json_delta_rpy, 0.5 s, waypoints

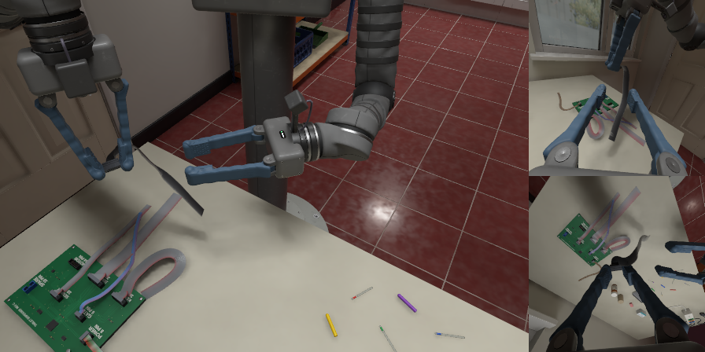R 592 -119 252, 14 8 -99, -62 78 -2, 22. L 532 -21 215, 37 -93 -3, -93 -38 0, 44. Camera 913 159 593, -69 -13 -71, -17 98 -1

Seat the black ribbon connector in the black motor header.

{"right": {"position": {"x": -0.9, "y": -0.5, "z": 1.6}, "rotation": {"roll": 0.0, "pitch": 0.1, "yaw": -0.4}, "grip": 0.14}, "left": {"position": {"x": 0.0, "y": 0.1, "z": -0.1}}}
